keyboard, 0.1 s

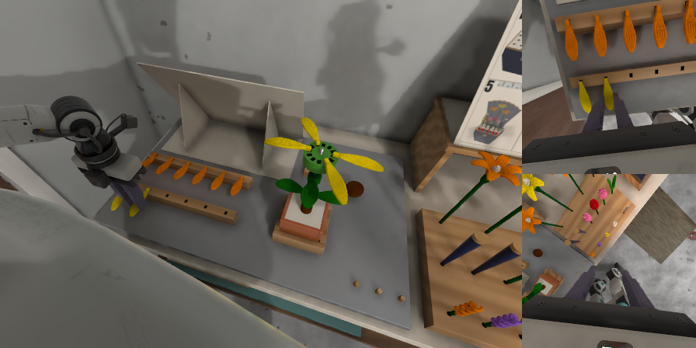R 390 229 14, 0 100 0, 20 0 -98, 63. L -311 518 335, 0 100 0, 95 0 -30, 21. Base. Head 28 50. Camera 1332, 0 77 64, 100 0 0

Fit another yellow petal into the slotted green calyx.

L> d2 r9 x21
